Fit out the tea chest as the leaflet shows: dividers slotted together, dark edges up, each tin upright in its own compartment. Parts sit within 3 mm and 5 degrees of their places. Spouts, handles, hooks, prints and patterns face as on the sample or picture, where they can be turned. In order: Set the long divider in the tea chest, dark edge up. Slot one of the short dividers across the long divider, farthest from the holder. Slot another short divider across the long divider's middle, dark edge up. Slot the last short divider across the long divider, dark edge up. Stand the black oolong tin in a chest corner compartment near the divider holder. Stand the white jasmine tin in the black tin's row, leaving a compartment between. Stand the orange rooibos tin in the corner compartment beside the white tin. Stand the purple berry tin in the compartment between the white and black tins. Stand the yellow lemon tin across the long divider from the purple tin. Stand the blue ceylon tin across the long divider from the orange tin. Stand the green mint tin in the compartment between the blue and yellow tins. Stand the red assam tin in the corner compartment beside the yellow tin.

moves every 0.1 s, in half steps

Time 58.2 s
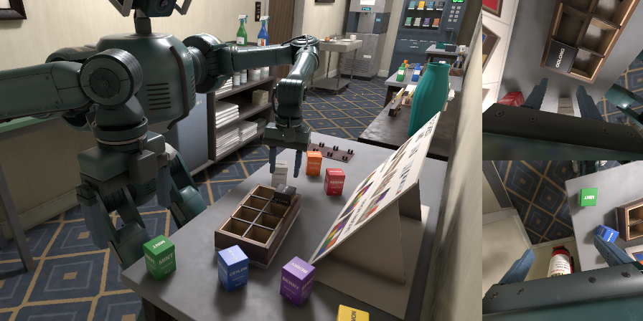C526 R459577350500600500555500583110e386534352 L529603445500600499405500531055e549534514

L506492615500462500500
L504496609503464500500
L503502595503472500500e486498595
L503508575500482500500
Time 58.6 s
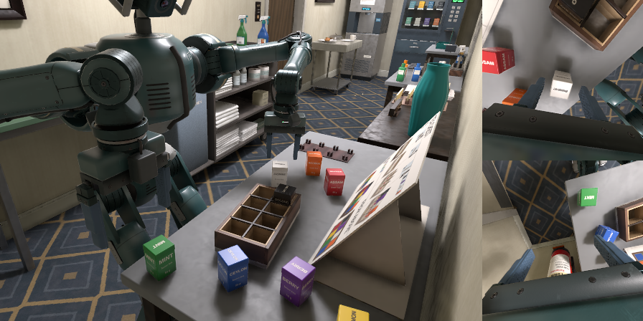C526 R459577350500600500555500583110e386534352 L530602466500600499400500508064e547534537

L501512549
L500512527503498500500
hold
hold
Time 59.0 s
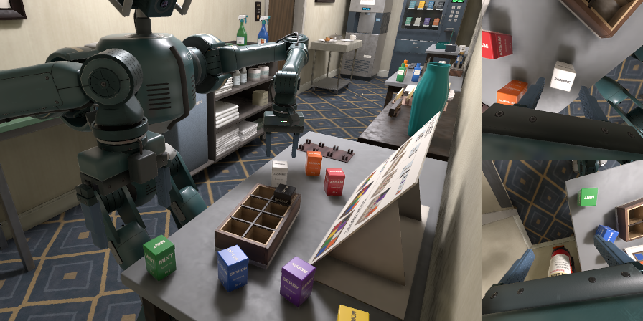C526 R459577350500600500555500583110e386534352 L530604472500600500400500505064e546535544

hold
L500516500500502500500
L500530500500504500500
L500534500500506500500
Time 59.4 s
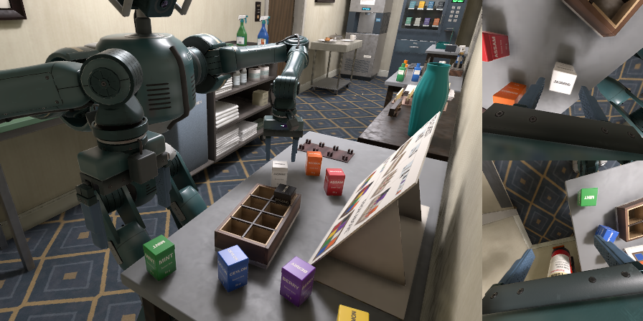C526 R459577350500600500555500583110e386534352 L530608472500600500400500507064e546537544

L502530499500504500500
L500524500
L500518500500500500478
L500510500
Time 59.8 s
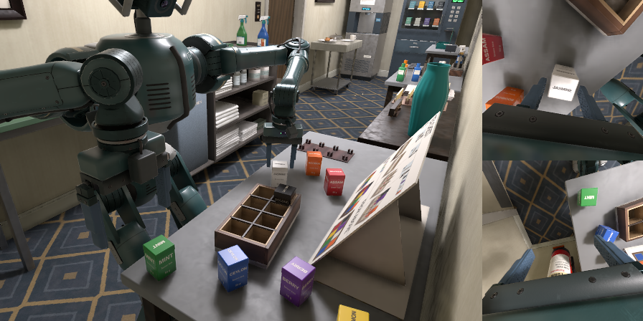C526 R459577350500600500555500583110e386534352 L530613472500600500400500509054e546539543

L500504500
hold
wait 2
L500498500500500500495
L500484500
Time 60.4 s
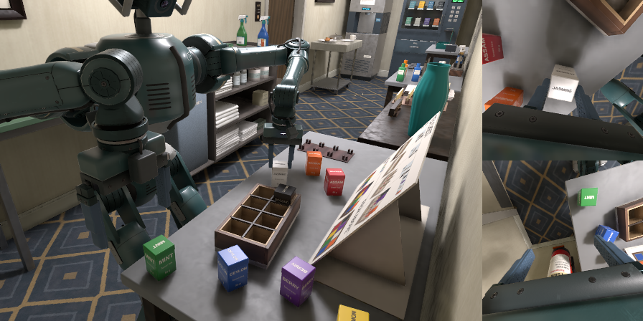C526 R459577350500600500555500583110e386534352 L530613472500600500400500509046e547539543

L500466497500498500500
L497442490500490500500
L494422475500478500500e500458480
L488416447500462500500
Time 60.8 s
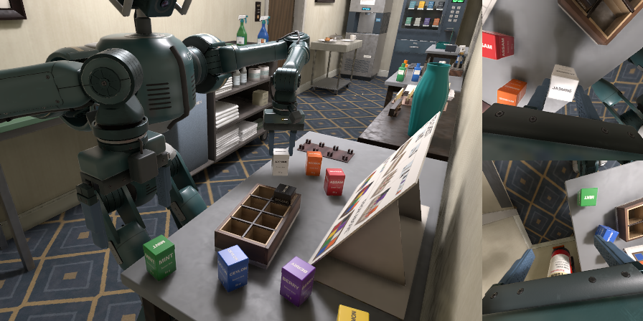C526 R459577351500600500555500583110e386534352 L529599468500600500400500497046e546534542

L484426418500446500500
L479448398500438500500
L476466388500438500500
L476482384500438500500e489474378
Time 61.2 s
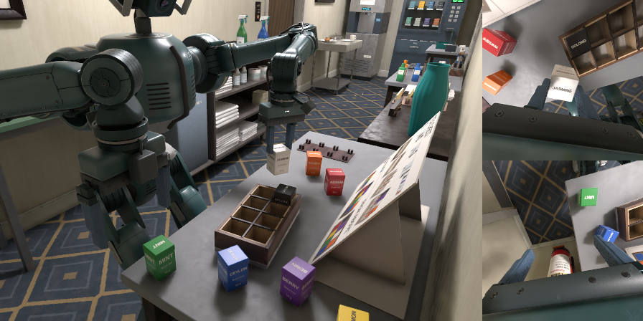C526 R459577350500600500555501583110e386534352 L524589445499600501411500453046e547526520

L473494380499438498500e480480380
L476502381499438498500e473492383
L476508384497440500500e468502389
L479514391497446500500e463506400
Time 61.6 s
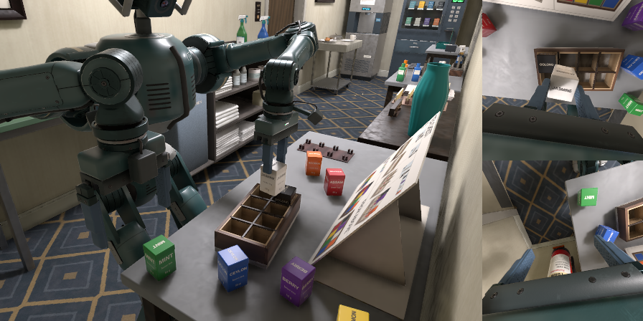C526 R459577350500600500555500583110e386534352 L519590420500600500441500419046e542524494

L480520403497456500500
L486526428500474500500
L493530453500488500500
L499528476
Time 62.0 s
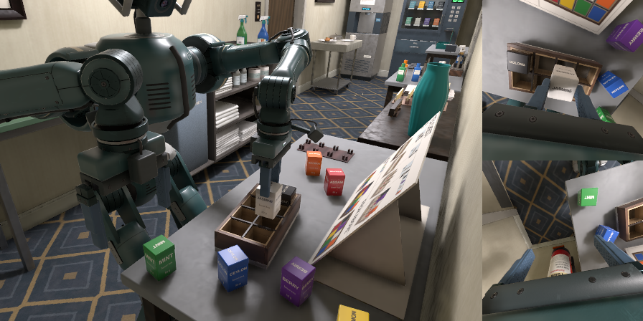C526 R459577350500600500555500583110e386534352 L515595406499600500456500410046e535527478

L500520490
L500510497
L500504500
hold
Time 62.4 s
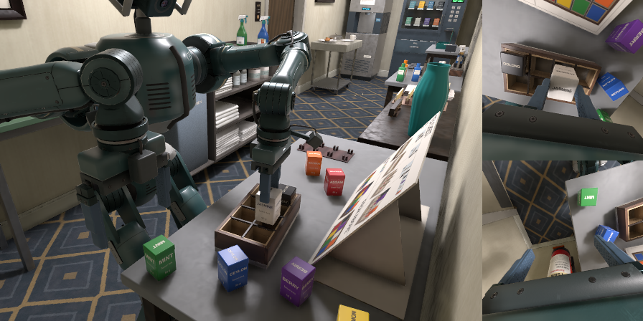C526 R459577350500600500555500583110e386534352 L515597405500600500456500410046e534529477

hold
L502512499
L502524499
L502530499
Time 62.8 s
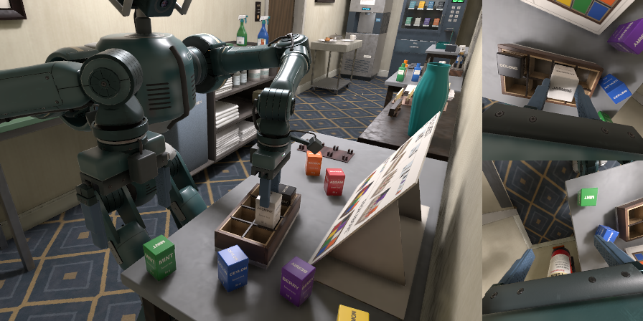C526 R459577350500600500555500583110e386534352 L516601405500600500456500410046e534530477

L502530499
L500532500499500498500
L500530500
L500526500
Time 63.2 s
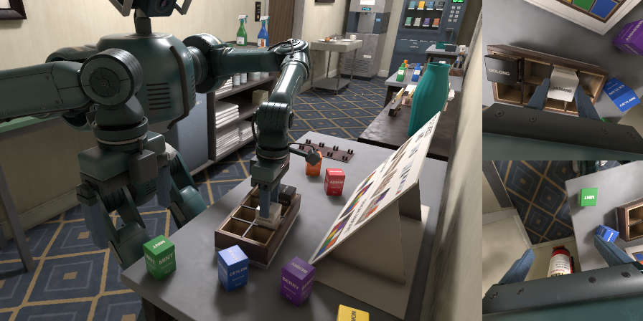C526 R459577350500600500555500583110e386534352 L516607405500600500456500410046e534534476

L500520500
L500516500
L500510500
L500506500
hold
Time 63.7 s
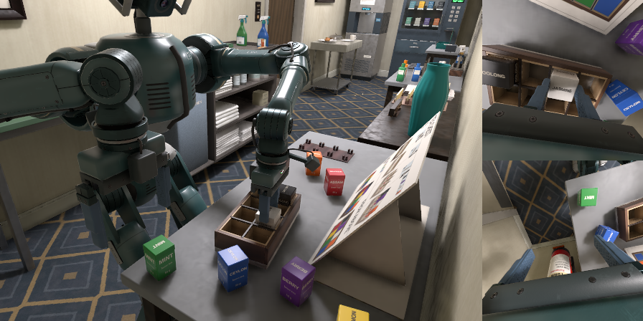C526 R459577351500600500555500583110e386534352 L516610405500600500456500410046e534536476

hold
L500500500
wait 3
L500500500500500500510
L500500500500500500507
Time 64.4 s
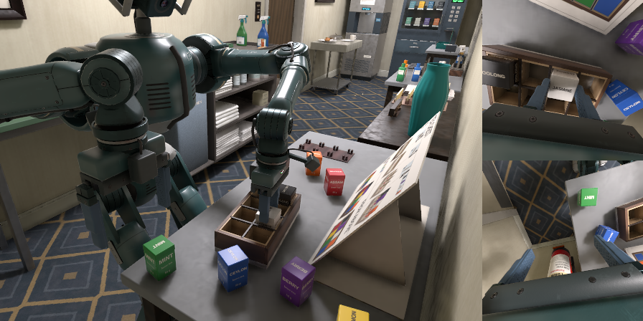C526 R459577350500600500555500583110e386534352 L516610405500600500456500410051e535536476

hold
hold
L500496500
L500486500
L504476509
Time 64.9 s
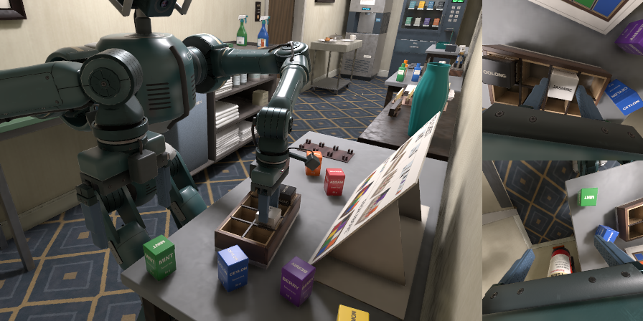C526 R459577350500600500555500583110e386534352 L516609405500600500456500410053e535535476

L514472529500498500500
L529474556500496500500
L542482583500492500500
L552488601501488502511
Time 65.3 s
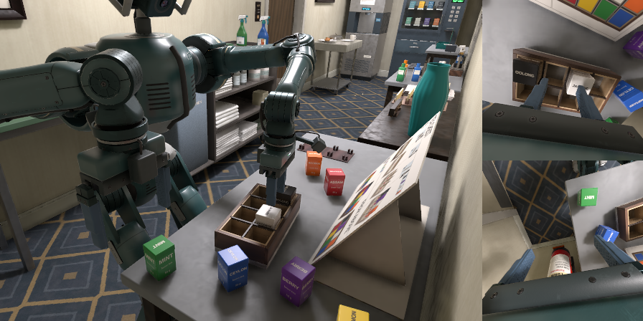C526 R459577350500600500555500583110e386534352 L522604416501600499459500409053e541530487

L554492607501484502500
L556496608500484500500
L556498608502484499500
L556498608503484500500e511492612
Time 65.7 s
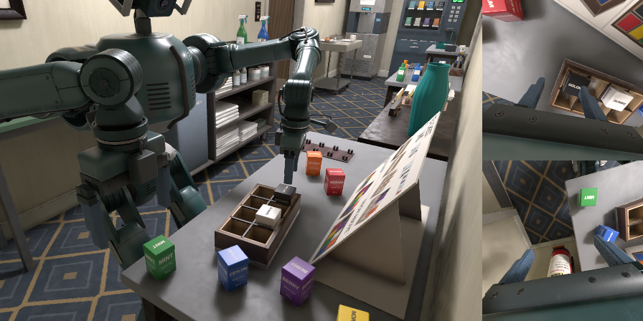C526 R459577350500600500555500583110e386534352 L534602439500600499470499405064e548529512

L554498609501484502500e502496613
L554496609501484502500e495502614
L556498608500484500500
L556500608500484500500
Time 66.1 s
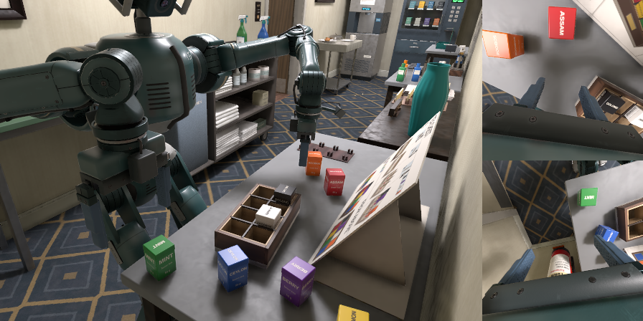C526 R459577350500600500555500583110e386534352 L546602463500600499481499402064e547529537

L556500608503484500500
L551502602503488500500
L544506587502492499500
L536508568500496500500
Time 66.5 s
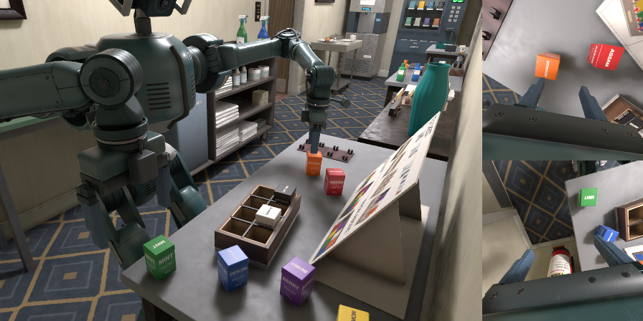C526 R459577350500600500555500583110e386534352 L557602484500600499491499400064e540534557

L523510545
L514510525e491498514
L506506511e496498505
Le500500500
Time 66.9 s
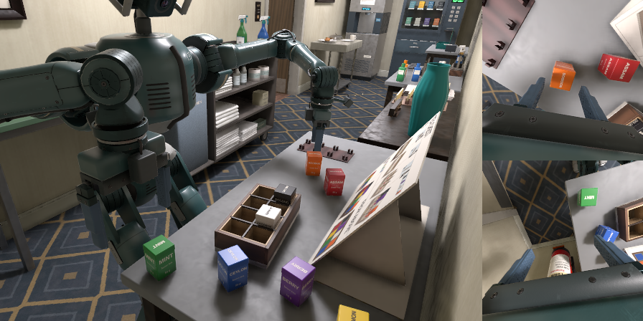C526 R459577350500600500555500583110e386534352 L560604491500600499491499400064e537535562

hold
hold
L502514499
L502530499
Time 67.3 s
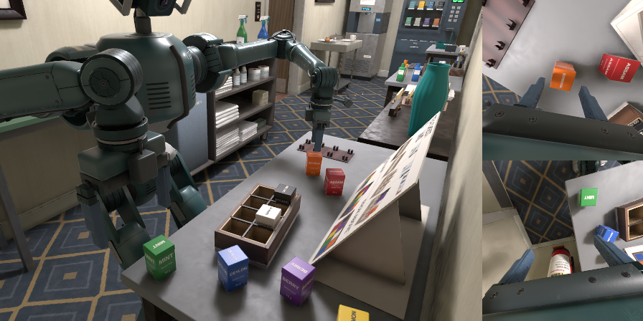C526 R459577350500600500555500583110e386534352 L560605491500600500491500400064e538535562

L500534500
L500532500
L500526500
L500520500502502499478
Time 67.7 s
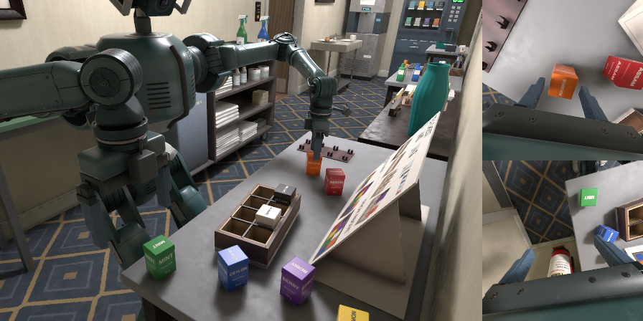C526 R459577350500600500555500583110e386534352 L560612491499600500491500400064e538537561

L500510500
L500504500500500500500
hold
hold
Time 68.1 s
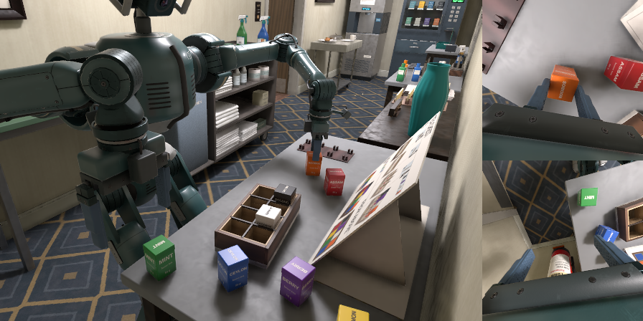C526 R459577350500600500555500583110e386534352 L560613491500600500490500400046e539537560

hold
L500498500500500500495
L500484500
L500466497
L494440489500508500500
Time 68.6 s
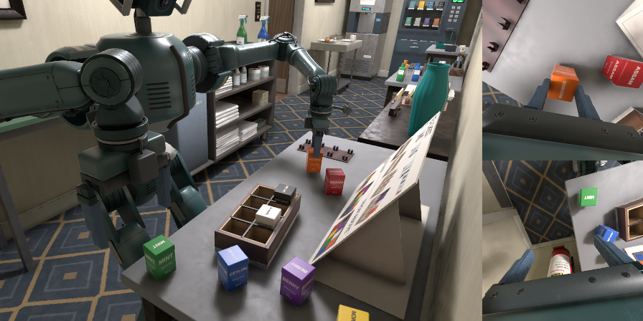C526 R459577350500600500555500583110e386534352 L560608491500600500490500401046e538537561

L488420477500518500500
L475416449500534500500e512464469
L461426424500550500500e521456444
L454446407500562500500e526458424
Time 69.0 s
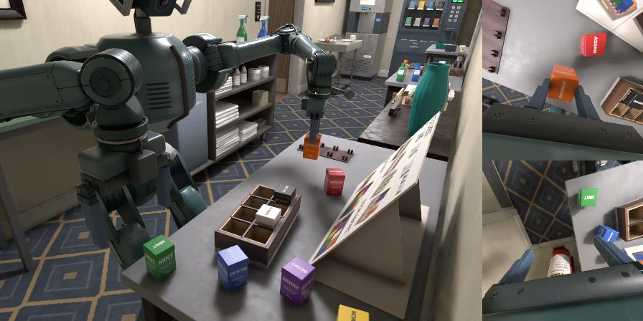C526 R459577350500600500555500583110e386534352 L554592478500600500461500408046e541530554

L449466398500566500500e528468410
L446480393500566500500e525474399
L444490392498566501500e520480396
L444496392498566501500
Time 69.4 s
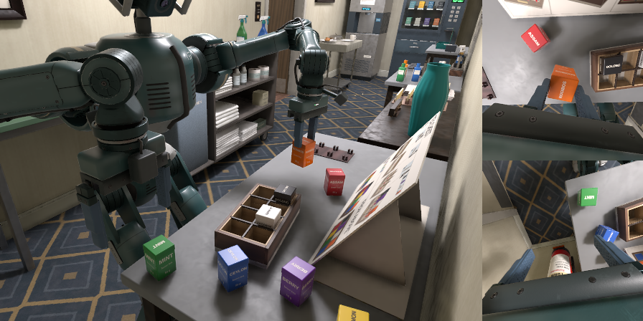C526 R459577350500600500555500583110e386534352 L542588455500600500421500438046e546524533

L444500392500566500500
L444500392500566500500
L446498391497566500500
L446498391497566500500
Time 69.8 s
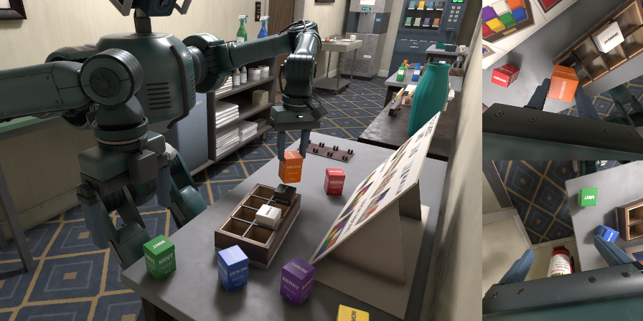C526 R459577350500600500555500583110e386534352 L530588432500600500401500484046e546524508

L444498392500566500500e470506385
L444500392500566500500e462508391
L447500392497564500500e455514396
L450502400497552500500e451516407
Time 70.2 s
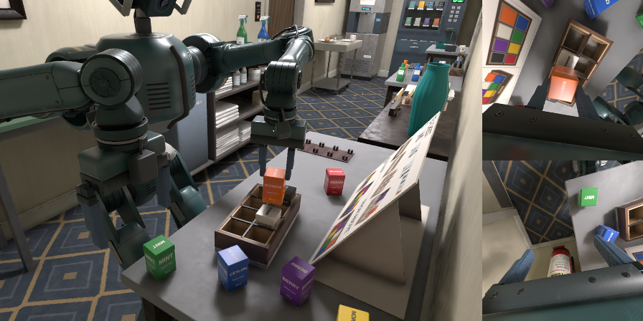C526 R459577350500600500555500583110e386534352 L517588408500600500405500532046e538526484

L456504411500536500500
L466506428500520500500
L476506448499508498500
L486508468
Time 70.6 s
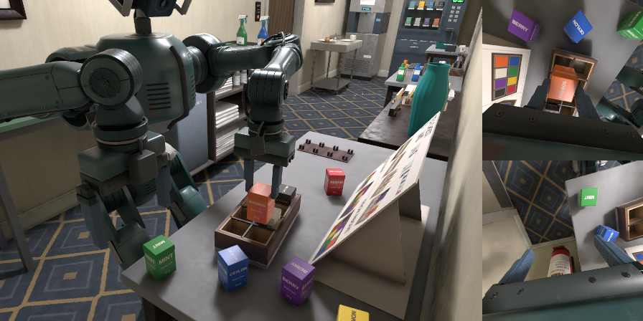C526 R459577350500600500555500583110e386534352 L510590394500600500410500545046e527529468

L494510482
hold
hold
L500498500
hold
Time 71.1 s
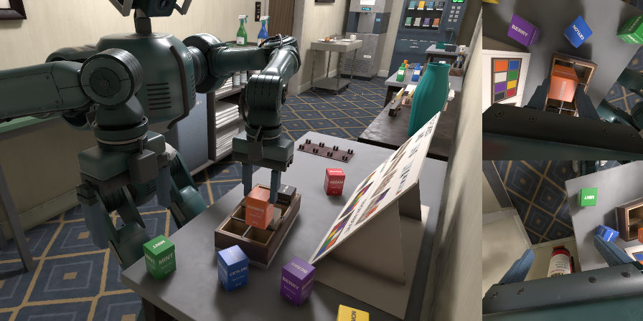C526 R459577350500600500555500583110e386534352 L509591393500600500410500544046e525531466

L500502500
L502518499
L503534500
L500542500
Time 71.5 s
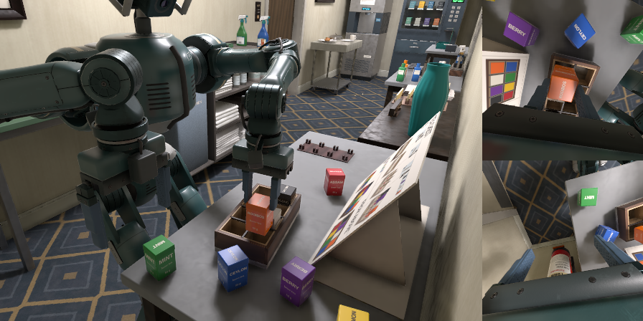C526 R459577350500600500555500583110e386534352 L510596393500600500410500544046e526533466

L500540500497500500500
L500536500
L501532502
L500532500
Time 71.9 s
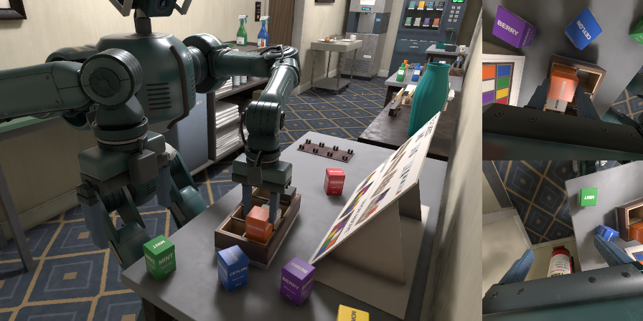C526 R459577350500600500555500583110e386534352 L510604393500600499410501544046e526537466

L500532500
L500526500
L500518500
L500514500
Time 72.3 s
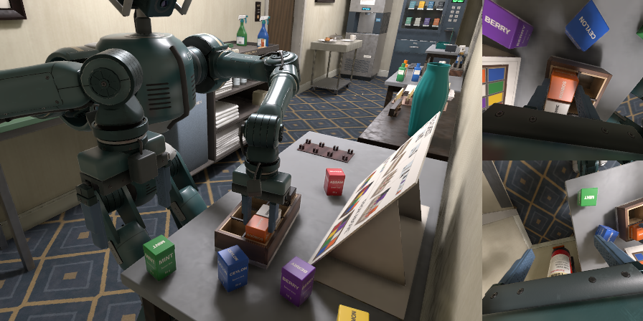C526 R459577350500600500555500583110e386534352 L510609393500600499410501544046e526540466

L500510500
L500506500
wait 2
L500500500
hold
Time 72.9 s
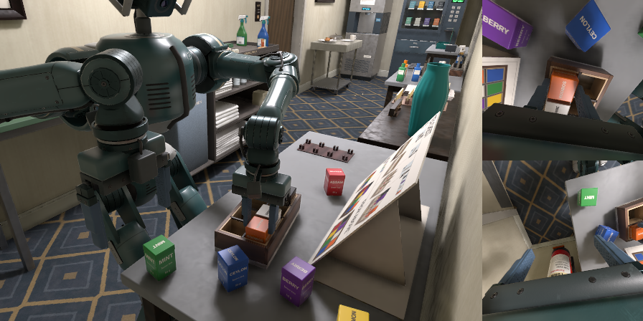C526 R459577350500600500555500583110e386534352 L510610393500600499410501544046e526541465

hold
hold
L500500500500500500510
L500500500500500500507
hold
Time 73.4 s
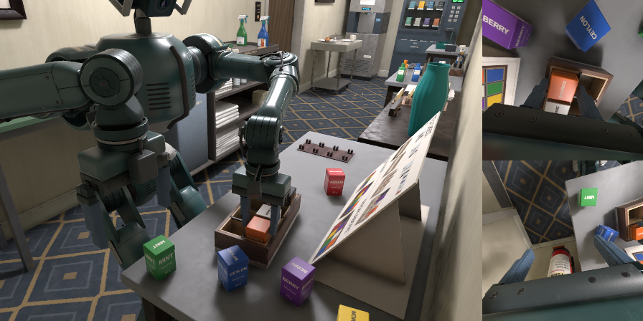C526 R459577350500600500555500583110e386534352 L510610393500600499410501544053e526540465

hold
R507502502500502500460 L500496500
R524508505500510500460 L500486500
R540514507500524500460 L505476506
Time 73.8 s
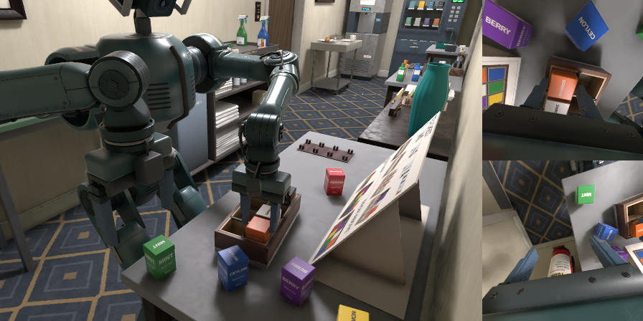C526 R463578351500600500560500580092e388533351 L510608393500600499410501544053e526540465

R550518510500542500467 L514470522500498500500
R548518511500558500500 L526470545500496500500
R544516509502566499500 L543474571500490500500
R542514509502568499500e538484497 L553478588500482500500
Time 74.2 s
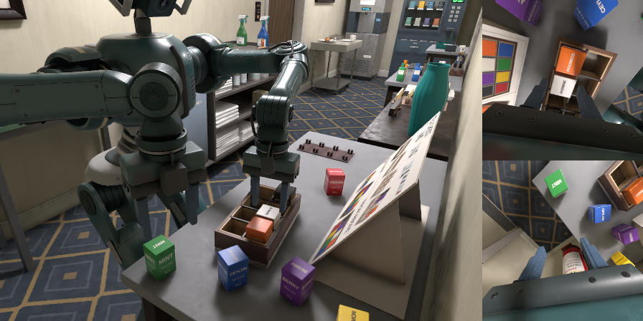C526 R473582353500600500588500547064e398530350 L517602404501600499408501539053e534535475

R542516509500570500500e539482499 L558482599501478502500
R542514509499570498500 L557486600501478502500
R540516510502568499500 L557486600503476500500
R542514509502568499500 L557486600503476500500
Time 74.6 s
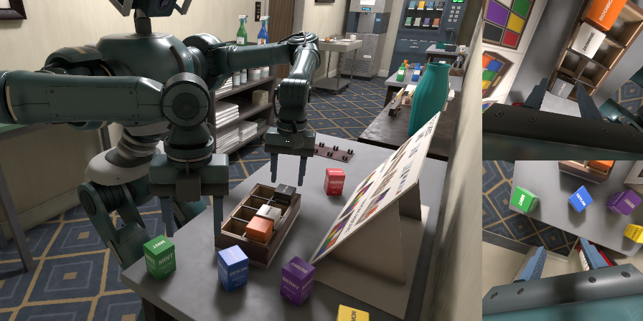C526 R482585355500600500600500498064e406528349 L529599426500600499403501523053e544531496

R540514507500570500500 L558488599501476502500
R540514507499570498500 L560488600500476500500
R540514510499570498500e541488505 L560488600502476499500e508490604
R540514510500568500500e542486506 L558486599503478500500e498490598
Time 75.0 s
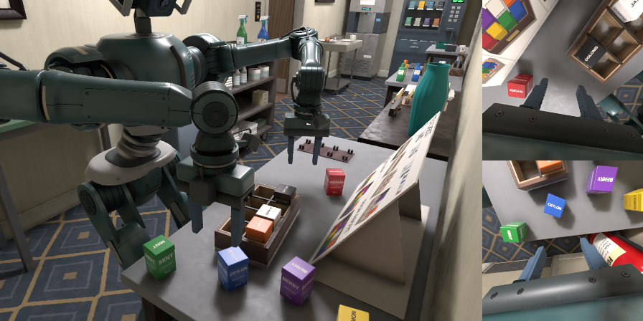C526 R491588357500600499585500448064e416526350 L542596447501600499400501505053e548529519

R540514507502570499500e543490508 L557488600501478502500
R542516509502570499500 L556490598501478502500
R542514509500570500500 L557490597502478499500
R540514507500568500500 L552492591502482499500
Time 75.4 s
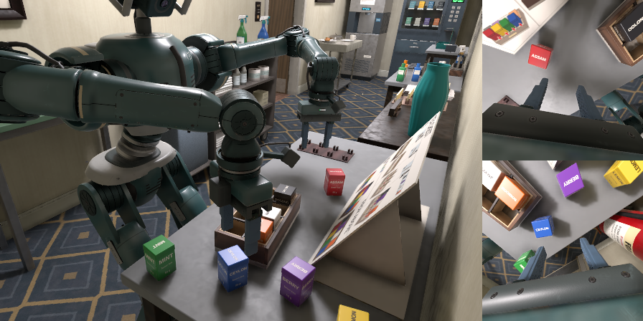C526 R500591358499600500548500412064e425525352 L555593468501600499401501489053e546530541

R539516509500568500500 L546496578501488502500
R540516507499570498500 L535502561
R542516509499570498500 L524506539
R539516509502568499500 L514508522502500499500
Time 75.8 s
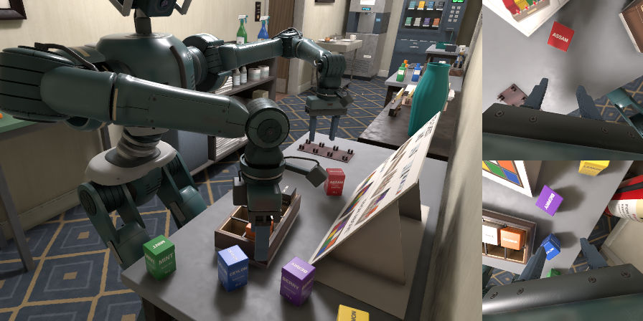C526 R508595360500600499498499400064e434525354 L561594480500600500401500485053e542533552

R540516507502568499500e540496517
R540516507500570500500 L501502502
R542516509500570500500
R544520509500564500500
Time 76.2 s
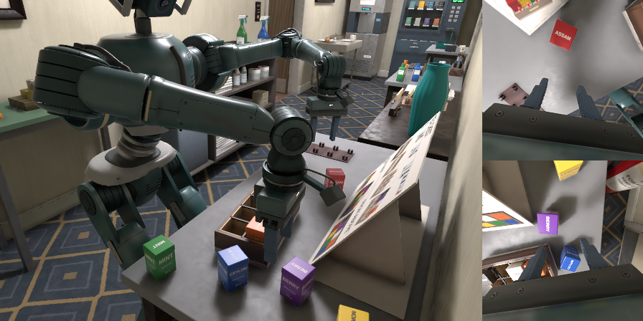C526 R517598362499600500449500414064e444525358 L562594481500600500401500485053e542533553

R550524510500552500500
R550526510499536498500
R539526509499518498500
R524520505
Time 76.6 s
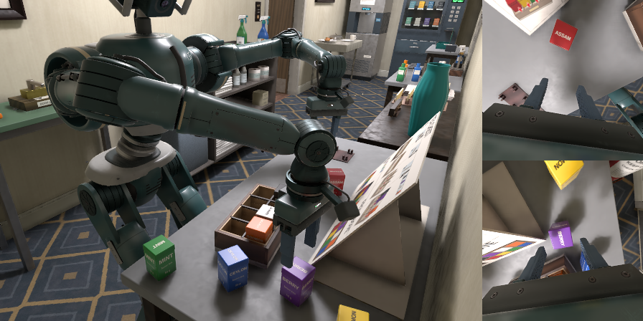C526 R527604364500600499431499428064e454529363 L562594481500600500401500485053e542533553

R511508502
hold
hold
R497514500500502500500
